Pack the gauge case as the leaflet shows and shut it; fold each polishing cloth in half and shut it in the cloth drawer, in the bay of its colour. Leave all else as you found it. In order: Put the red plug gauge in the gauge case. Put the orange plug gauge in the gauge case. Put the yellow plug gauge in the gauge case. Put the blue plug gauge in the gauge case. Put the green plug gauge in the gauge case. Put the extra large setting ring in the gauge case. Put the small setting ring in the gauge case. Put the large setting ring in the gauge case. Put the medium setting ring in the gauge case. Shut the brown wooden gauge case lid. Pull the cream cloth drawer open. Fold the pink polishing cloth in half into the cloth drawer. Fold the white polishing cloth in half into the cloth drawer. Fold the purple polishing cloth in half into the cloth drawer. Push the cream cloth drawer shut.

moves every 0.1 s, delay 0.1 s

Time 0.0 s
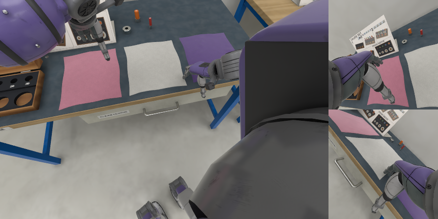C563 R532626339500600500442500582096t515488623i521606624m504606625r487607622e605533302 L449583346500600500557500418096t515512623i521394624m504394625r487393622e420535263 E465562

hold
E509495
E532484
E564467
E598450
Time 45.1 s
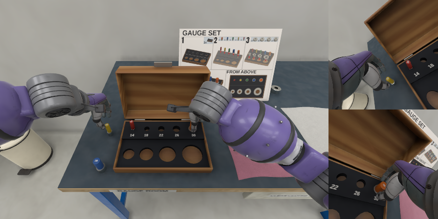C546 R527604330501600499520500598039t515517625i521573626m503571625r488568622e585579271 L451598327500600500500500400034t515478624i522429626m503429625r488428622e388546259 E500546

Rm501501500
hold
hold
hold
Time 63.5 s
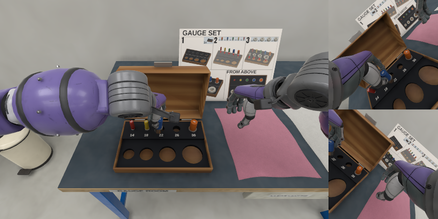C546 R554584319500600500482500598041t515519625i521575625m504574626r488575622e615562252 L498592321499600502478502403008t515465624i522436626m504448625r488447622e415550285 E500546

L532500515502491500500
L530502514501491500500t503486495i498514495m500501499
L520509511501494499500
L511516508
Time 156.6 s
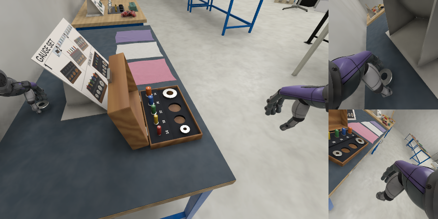C546 R582583317500600500482500598041t515519625i521575625m504574626r488575622e628535229 L368612361500600500531500405071t515497624i521410625m503410625r488410622e394545268 E500546

hold
hold
Lt500497500i500503500m501503500r500502500
Lt500495500i500505500m501505500r500504500
Li500505500m500505500r500504500
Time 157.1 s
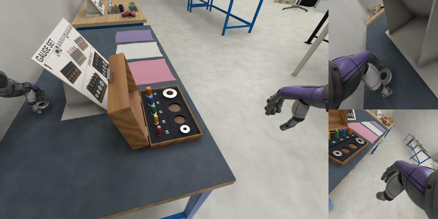C546 R582583317500600500482500598041t515519625i521575625m504574626r488575622e628535229 L368613361500600500531500405068t515495624i521412625m504412625r488411622e394545268 E500546

Lt500496500i500505500m500505500r500504500
Lt500496500i500505500m500505500r500505500
Lt500496500i500505500m500505500r500505500
Lt500496500i500505500m500505500r500505500
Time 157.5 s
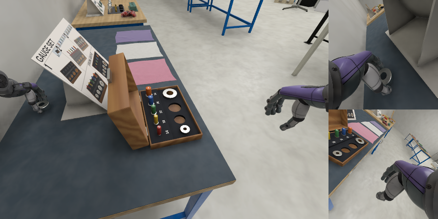C546 R582583317500600500482500598041t515519625i521575625m504574626r488575622e628535229 L368613361500600500531500405057t515490624i521418625m504418625r488417622e394545268 E500546

Lt499496500i500505500m500505500r500505500
Lt499496500i501500500m500505500r500505500
Lt500496500i500499500m500499500r500505500
Li500503500m500501500r500505500
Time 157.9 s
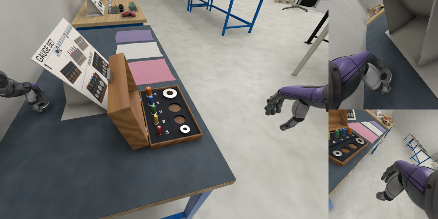C546 R582583317500600500482500598041t515519625i521575625m504574626r488575622e628535229 L368613361500600500531500405050t515486625i521420625m504422625r488423622e394545268 E500546

Lt501486498i500510499m500505499
Lt502476495i500516498m500510498
Lt502472494i499517497m500510498
Lt502471493i499518496m500512497
Lr500503500
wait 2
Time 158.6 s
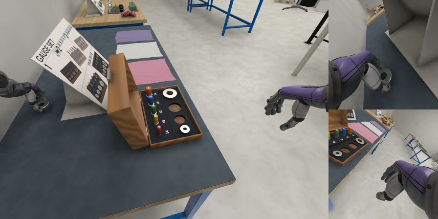C546 R582583317500600500482500598041t515519625i521575625m504574626r488575622e628535229 L368613361500600500531500405046t515483624i521423625m503423625r488428622e394545268 E500546

L500497499
L500492498
L501483497
L502476496
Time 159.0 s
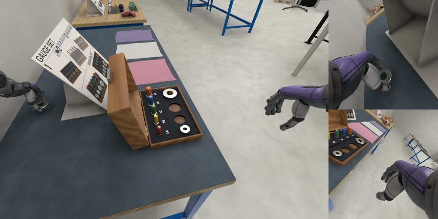C546 R582583317500600500482500598041t515519625i521575625m504574626r488575622e628535229 L368612360500600500531500405046t515483624i521423625m503423625r488430622e393544267 E500546

L502471496
L501473497
L501480498
L501487498
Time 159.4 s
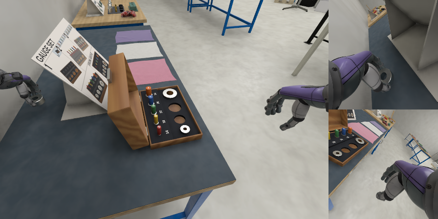C546 R582583317500600500482500598041t515519625i521575625m504574626r488575622e628535229 L369601359500600500531501405046t515483624i521423625m503423625r488430622e389539263 E500546

L500493499
hold
hold
hold
